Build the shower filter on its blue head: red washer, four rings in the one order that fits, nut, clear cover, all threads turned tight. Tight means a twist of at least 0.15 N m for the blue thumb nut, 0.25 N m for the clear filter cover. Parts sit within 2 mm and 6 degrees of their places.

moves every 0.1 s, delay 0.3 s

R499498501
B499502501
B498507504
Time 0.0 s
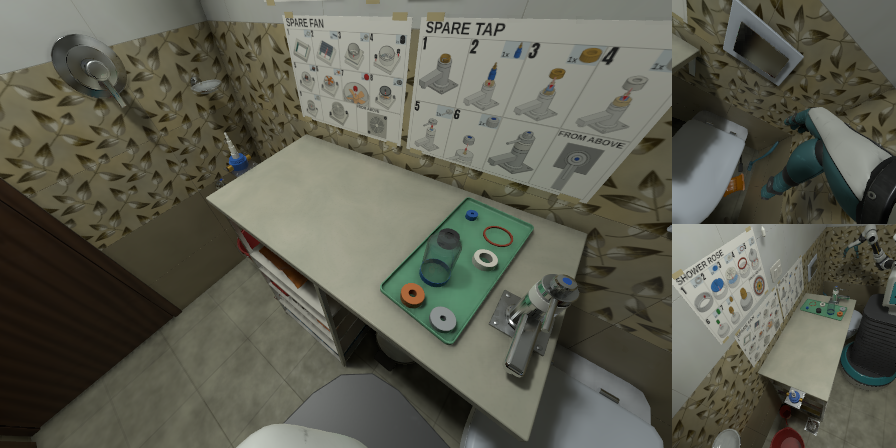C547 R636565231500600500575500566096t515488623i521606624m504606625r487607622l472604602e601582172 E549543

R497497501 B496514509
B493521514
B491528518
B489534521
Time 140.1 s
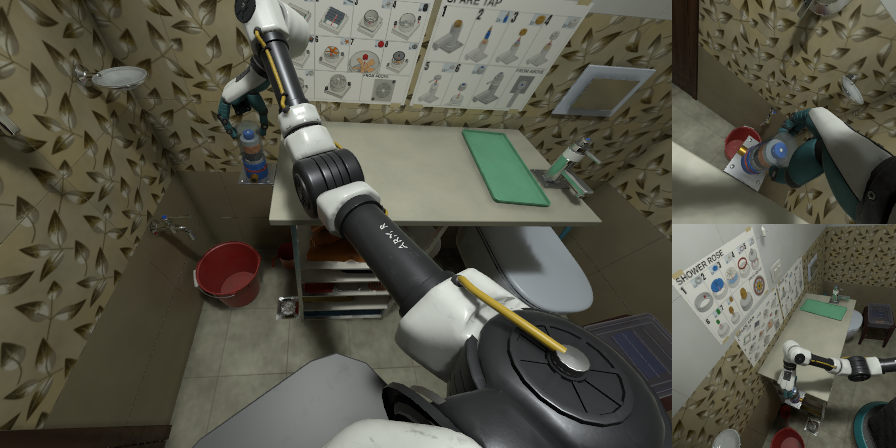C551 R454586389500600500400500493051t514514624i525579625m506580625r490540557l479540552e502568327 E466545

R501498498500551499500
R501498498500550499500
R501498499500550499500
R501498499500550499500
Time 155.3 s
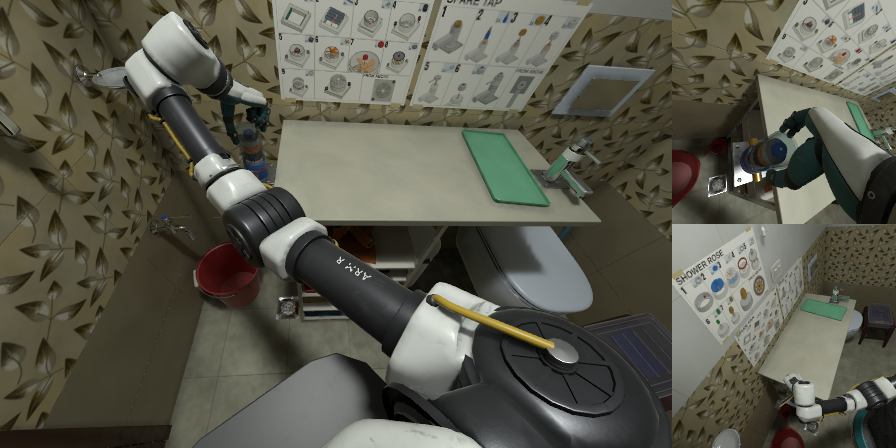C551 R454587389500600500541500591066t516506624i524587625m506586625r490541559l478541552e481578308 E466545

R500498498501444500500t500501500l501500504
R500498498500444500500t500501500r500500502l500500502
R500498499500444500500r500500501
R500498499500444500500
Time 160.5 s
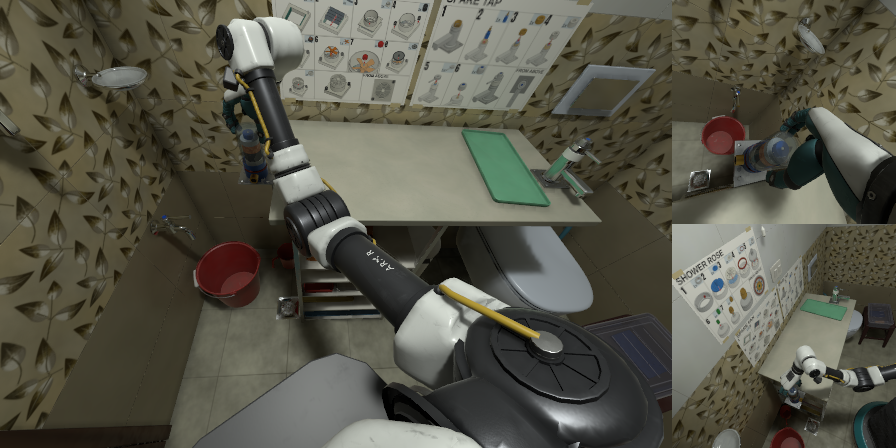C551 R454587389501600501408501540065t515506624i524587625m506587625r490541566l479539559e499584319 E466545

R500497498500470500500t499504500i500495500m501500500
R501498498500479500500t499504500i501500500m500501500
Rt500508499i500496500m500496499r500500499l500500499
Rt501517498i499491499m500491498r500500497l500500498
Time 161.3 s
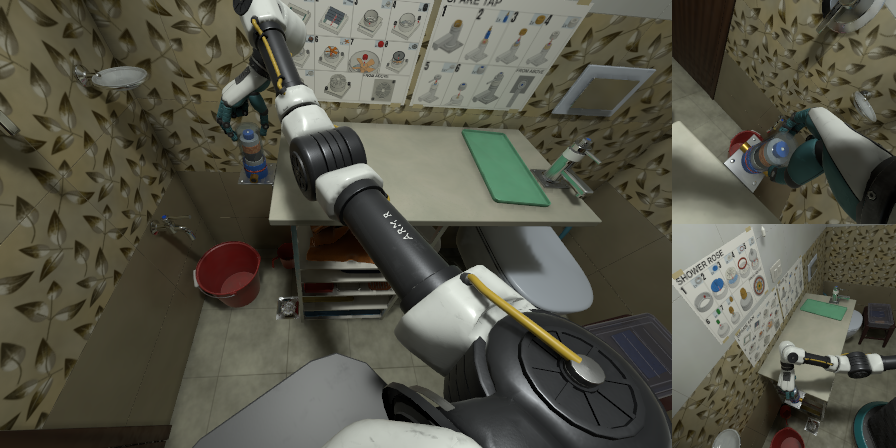C551 R454587389500600500405500468052t516514624i524581625m506581625r490541564l479539558e502559328 E466545

R501498497500508500500r500500497l500500498
R501498498501516500500r500501497l500500498
R501498498501526500500
R500498498500533500500
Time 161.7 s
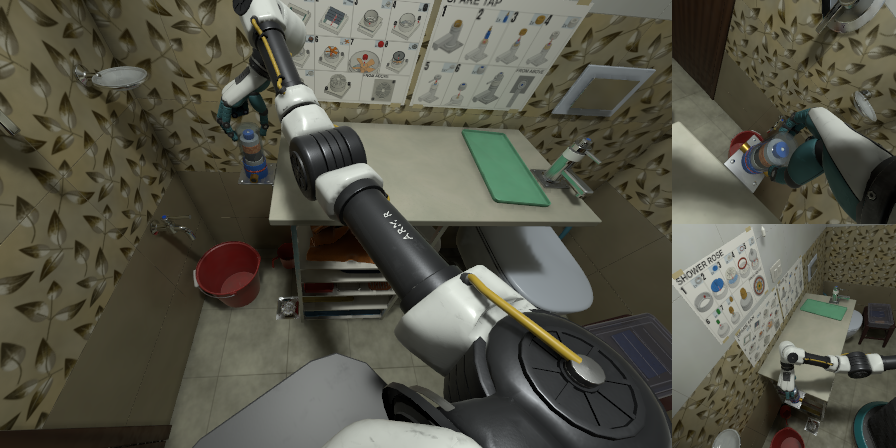C551 R454587389500600500404500471051t515514624i524580625m506580625r490541561l479540555e502561328 E466545

R500498498500540500500t503524495i498486498m500487497r500501497l500501498
R500498499500545500500
R500498498500549500500
R501498498500551500500
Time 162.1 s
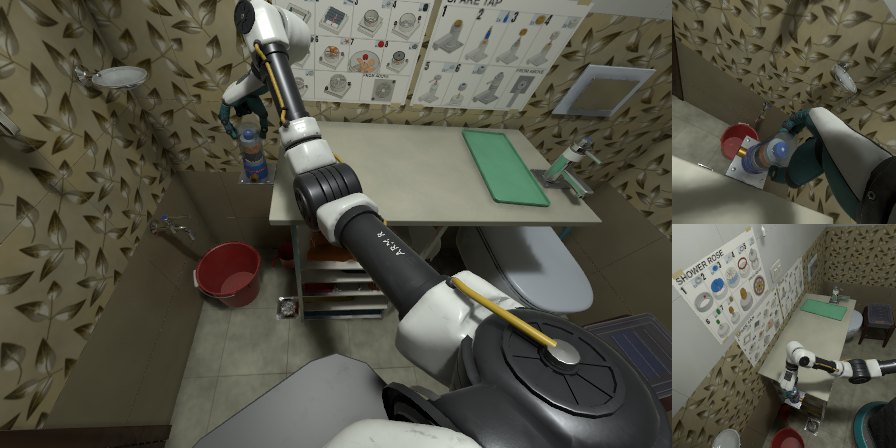C551 R454587389500600500401500514051t515514624i524580625m506580625r490542558l479540553e502578324 E466545

R501498498500550500500r500501499l500501499
R501498498500551499500
R500498498500551499500
R500498498500551499500
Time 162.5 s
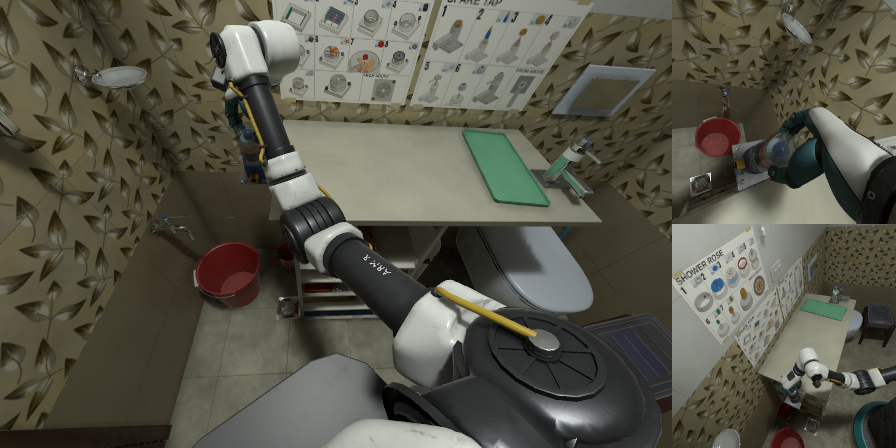C551 R454587389499600500433499575051t516514624i524580625m506580625r490542556l478541551e495587315 E466545

R501498498500550499500
R501498499500551499500t500524496
R500498499500550499500
R500498499500549499500
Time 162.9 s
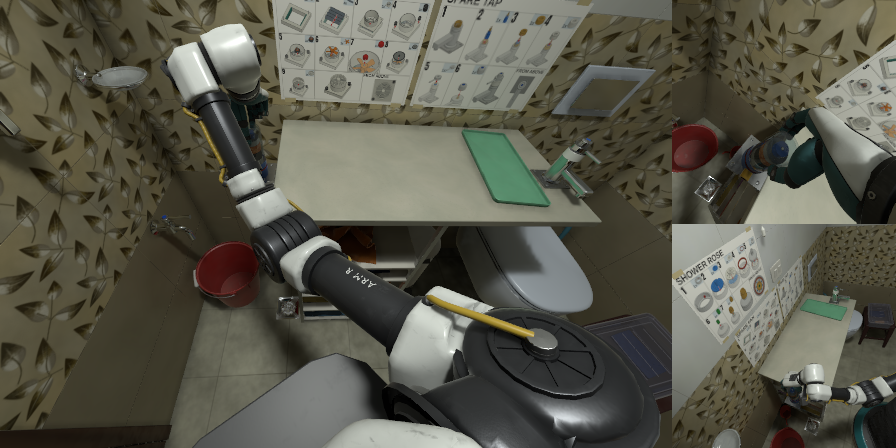C551 R454587389499600500489500599051t517514624i524580625m506580625r490543556l478541550e487587309 E466545

R501498498500545499500
R501498498500538500500
R501498498500525500500t500513498i499493499m500494499
R501498498500510500500t500501500i500501500m500501500
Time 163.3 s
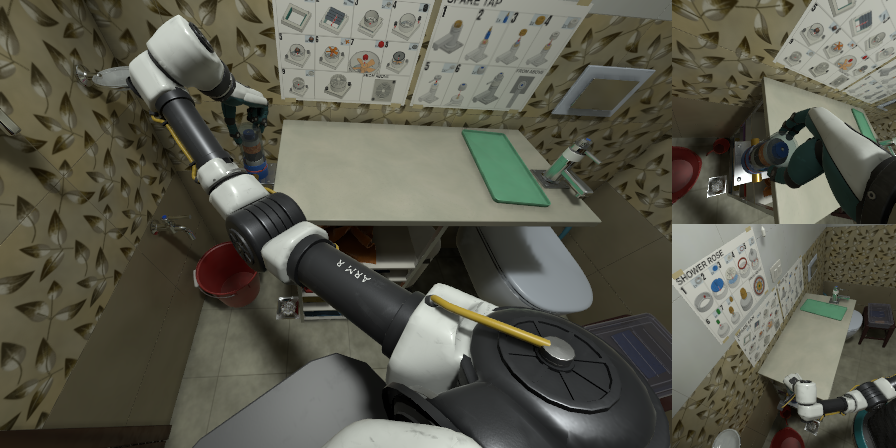C551 R454587389500600500561500579051t516513624i524580625m506579625r490543556l478541550e480572309 E466545

R501498498500495500500t500498500i500503500m500502500
R501498498500483500500t500496500i500504500m500504500
R500498498500472500500t499493500i500507500m500507500r500499502l500499501
R500499498500461500500i500505500m500505500r500497503l500499503
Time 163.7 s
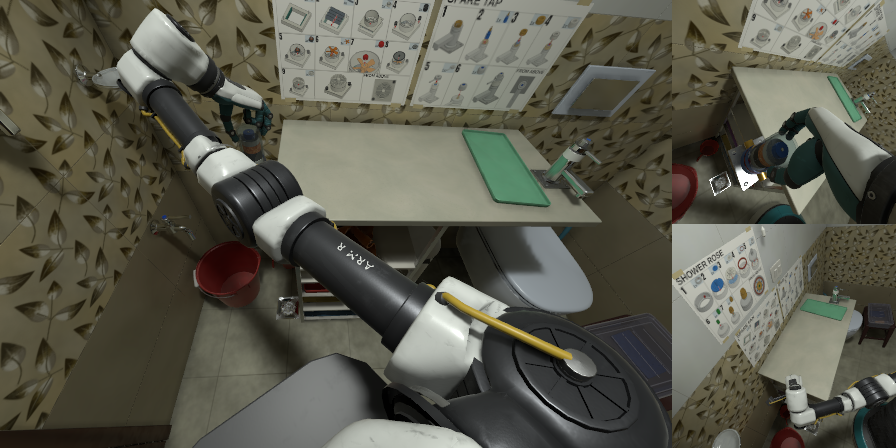C551 R454587389501600500575500566055t517511625i524581625m506581625r490543556l478541550e480565310 E466545

R500499498500454500500t499497500m500503500r500498506l501498506
R500499499500449500500t499501500r500499504l500500504
R500498499500446500500r500500503l501500503
R500498499500444500500r500500502l500500502
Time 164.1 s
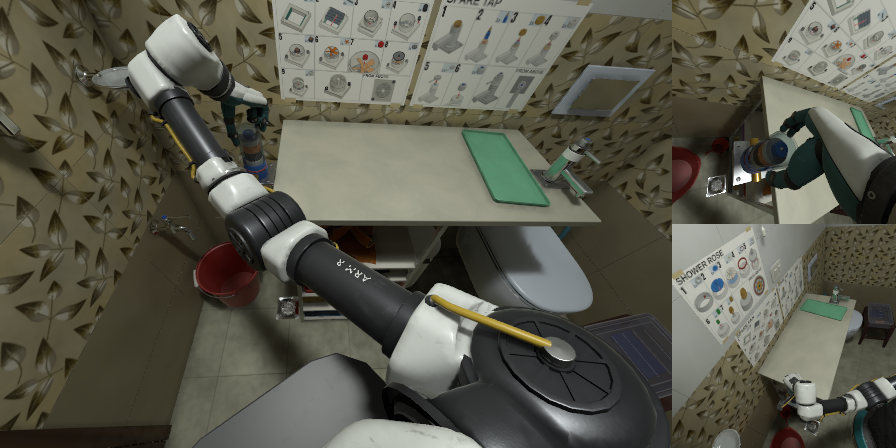C551 R454587389500600500534500594067t516505625i524587625m506586625r490541559l478540553e482580308 E466545

R500498498500444500500r500500502
R500498498500445500500r500500502l500500502
R500498498500445500500r500500502
R500498499500444501500r500500502l501500502
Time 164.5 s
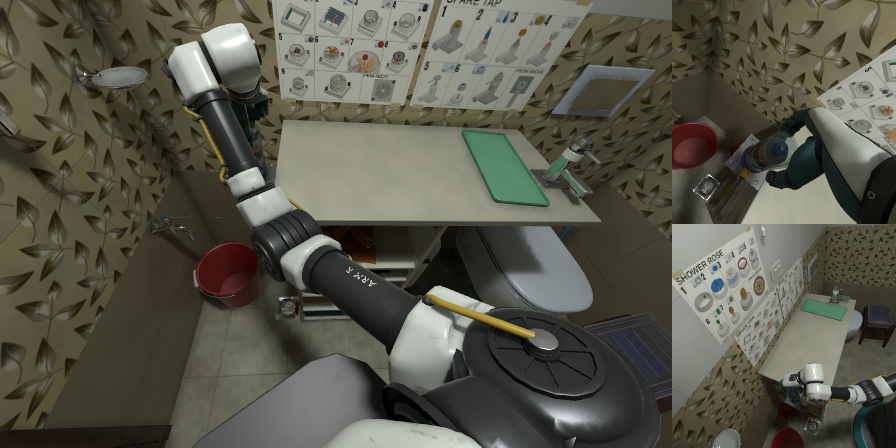C551 R454587389501600500468500595065t515507625i524587625m506586625r490541562l478540557e487586309 E466545

R500498498499444501500t500504500i500494500m500495500r500500502l501499502
R500498498499447500500
R500497498499450500500t500504500m500495500
R500498498499459501500t500504500i500495500m500495500
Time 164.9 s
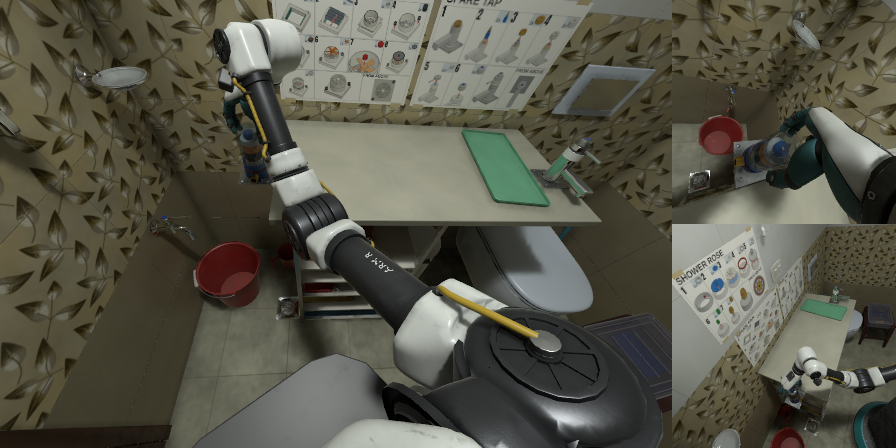C551 R454587389501600501407500537064t515507625i524586625m506586625r490541565l479539559e500582321 E466545

R501498498500468501500t500504500i500499500m500501500
R501498498500477500500t500504500m500501500
R501498498500487500500t500505500i500497500m500496500l500500499
Rt500513498i499490499m500490498r500500497l500500498
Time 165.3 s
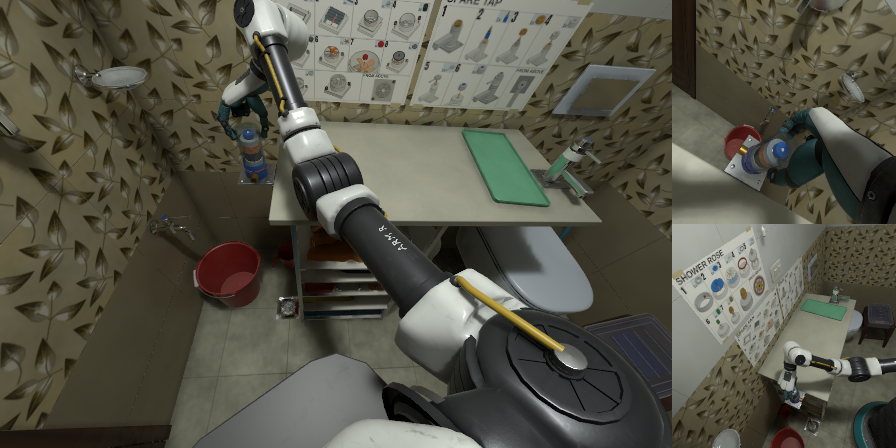C551 R454587389500600500402500478054t515512625i524581625m506581625r490540566l479539560e502566328 E466545

Rt501522496i499486498m500486497l501500497
Rt500523496m500487497
R501498498500501500500t500524495i499486498m500485497r500500497l501501497
R501498498500507500500
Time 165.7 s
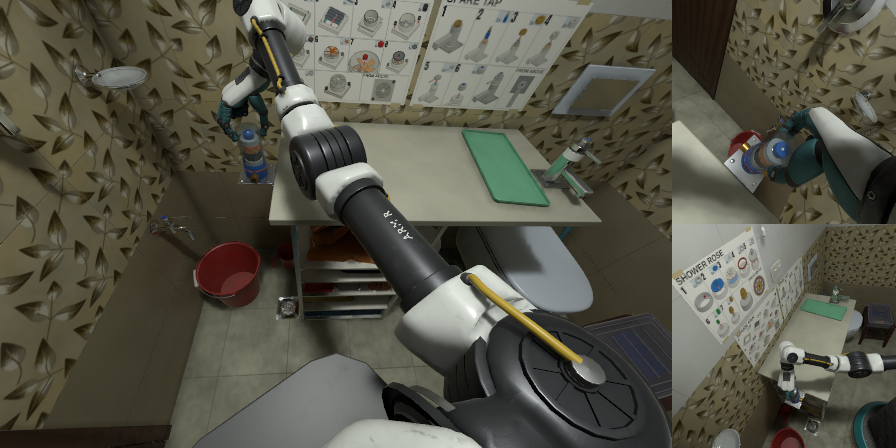C551 R454587389500600500406500467052t516514624i524580625m506581625r490540564l479539558e502559329 E466545

R501498498500514499500r500500497l500500498
R501498498501524499500r500500497l500500498
R501498498501532500500
R501498498500539500500t502524495r500501497l500501498
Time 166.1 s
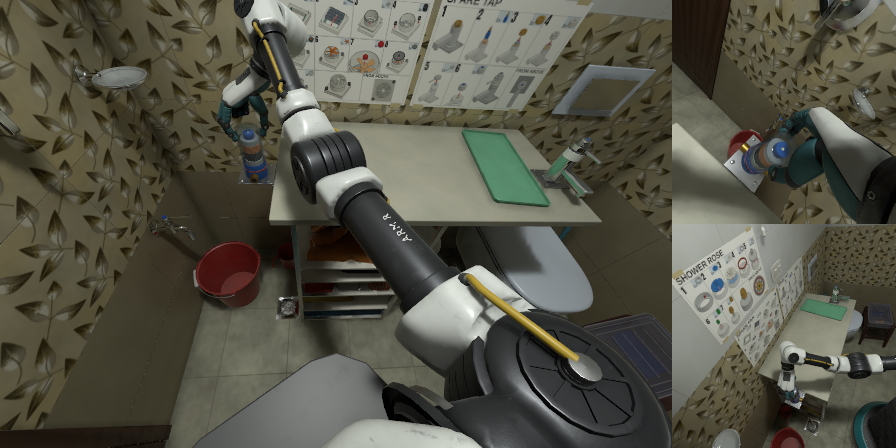C551 R454587389500600500404500473051t515514624i525580625m507580625r490540561l479540555e502561328 E466545

R500498498500545500500
R500498498500549500500
R501498498500550500500r499501499l500501499
R501498499500550499500
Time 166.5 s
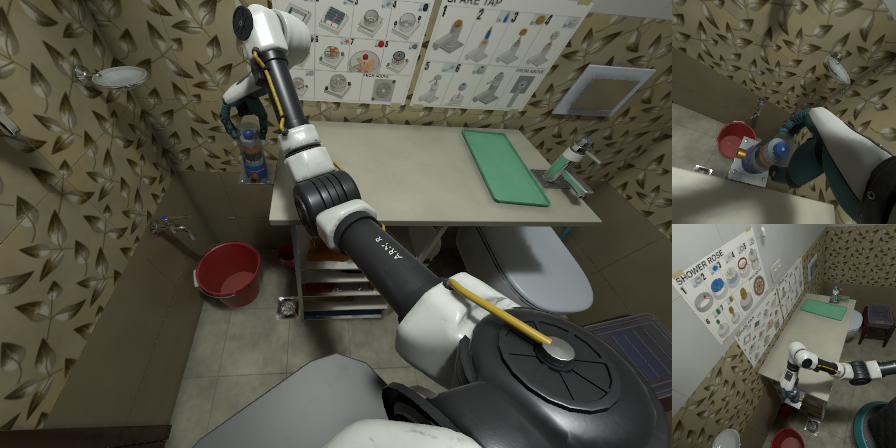C551 R454587389500600500404500528051t514515624i525580625m507580625r491541558l479540553e502581322 E466545

R501498499500551499500t503523496i498486498r499501499l500501499
R501498498500551499500
R501498498500551499500
R501498499500552499500
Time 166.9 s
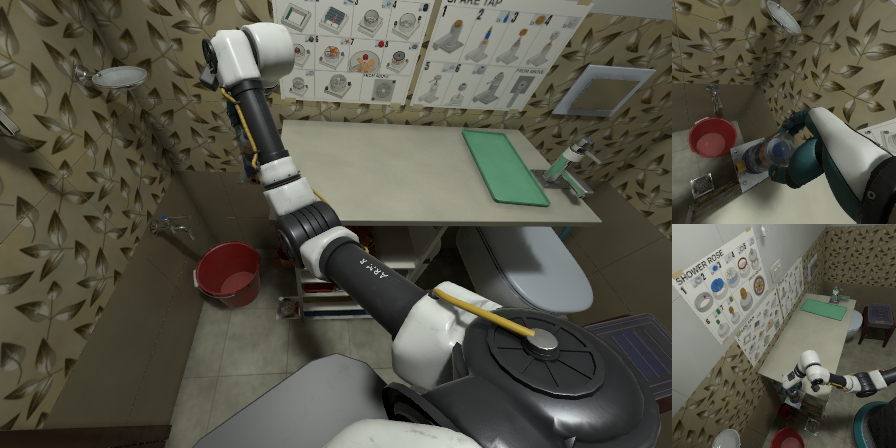C551 R454587389500600500437500578051t515515624i525580625m507580625r490542557l478541552e496587315 E466545

R501498498500500500500t511523496i496487498m498484496r500501499
R502498498t517524496
hold
hold
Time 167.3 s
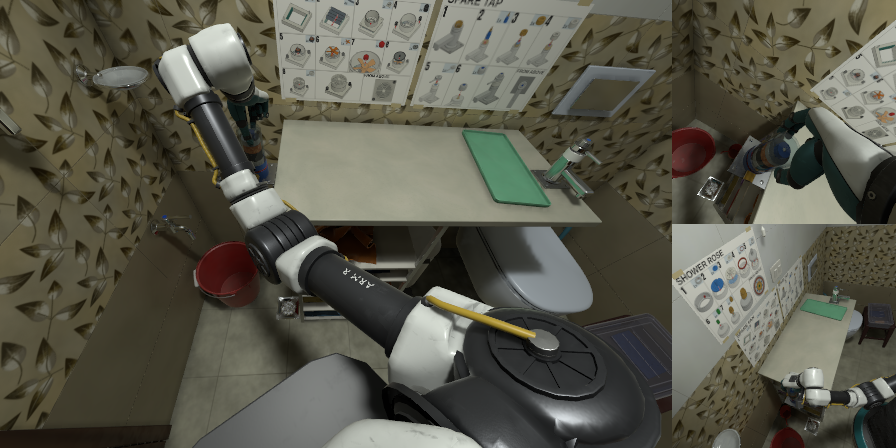C551 R454587389499600500497500600049t505515623i527578625m508581626r490542556l478542551e486586308 E466545

hold
Rt507523496m499487497
Rt504511499i499493500m500494499
R498497497t501500500i500501500m501500500
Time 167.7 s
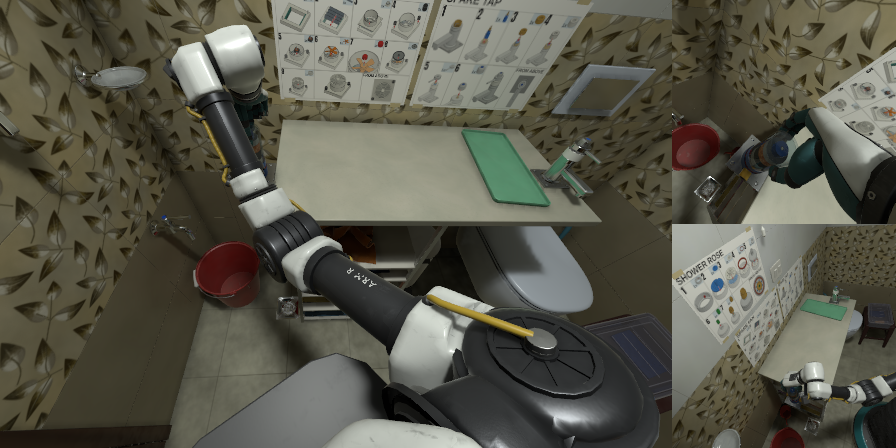C551 R454587389499600500476500597051t514514624i525580625m506580625r490543556l478542551e488587309 E466545

R498496497t501498500i500502500m500502500
R498495498t501496500i500504500m500504500
R499489498t501489500i500509500m500509500r500499502l500499502
R499481498i499509500m500509499r500499504l501497503
R501472496500500499500t500494500i499504500m500505499r500497505l500498505
R504466492t500499500r500499506l500499503
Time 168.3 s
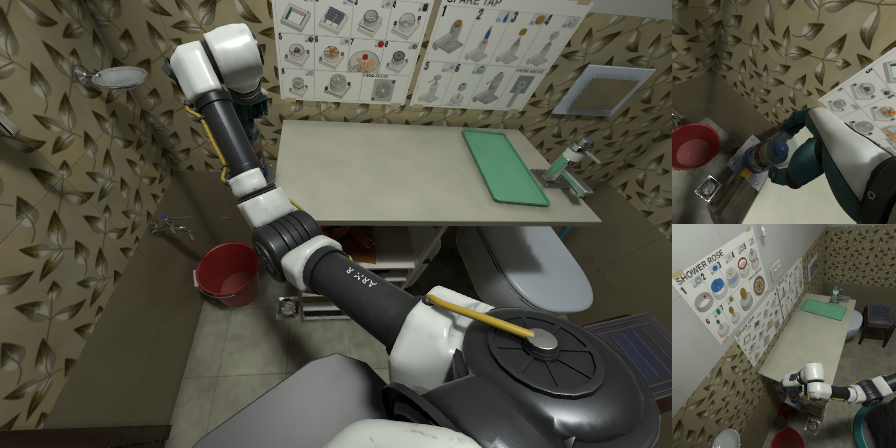C551 R454587389499600500476500597056t514512624i525583625m506583626r490543556l478542551e488587309 E466545

R510471481m500499500l500500502
R515480474t500501500r500501504l501500502
R515489475r500500502
R511493482r500500502l501500502
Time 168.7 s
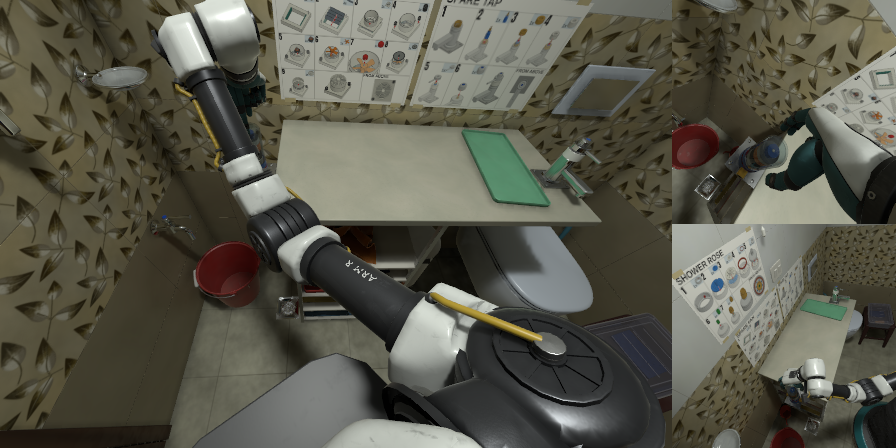C551 R454577388500600500476500597072t515503624i524590626m507590625r490540561l478539556e486581311 E466545

R506496490l500500502
hold
hold
hold
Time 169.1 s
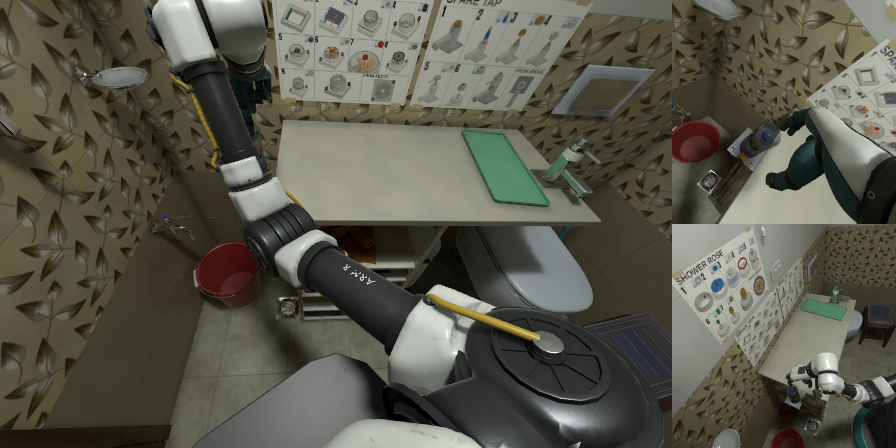C551 R460572379499600500476500597071t515504624i524590626m507590625r490541565l479539558e485583309 E466545

hold
hold
hold
R499499499
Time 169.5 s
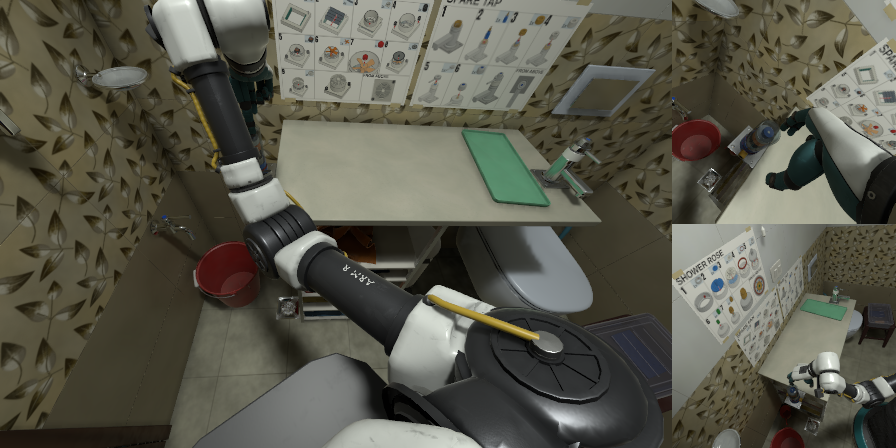C551 R460572379500600500476500597071t515504624i524590626m507590625r490541566l478539559e485583309 E466545

hold
hold
hold
hold
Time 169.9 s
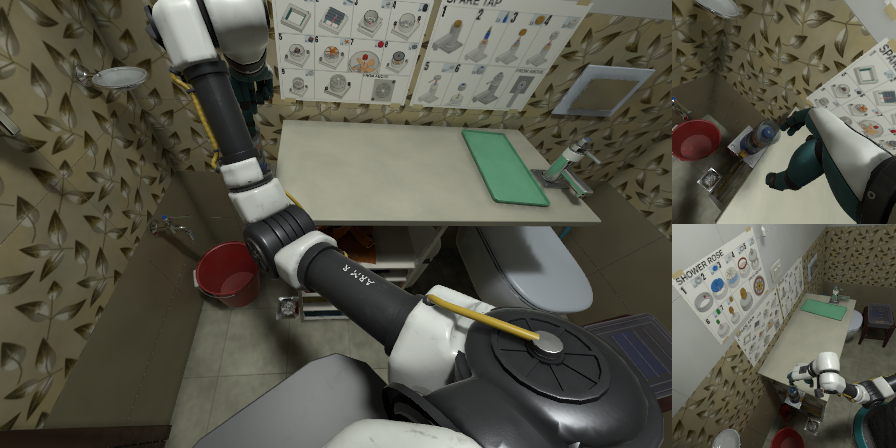C551 R460572379500600500476500597071t515504624i524590626m507590625r490541566l478539559e485583309 E466545

done
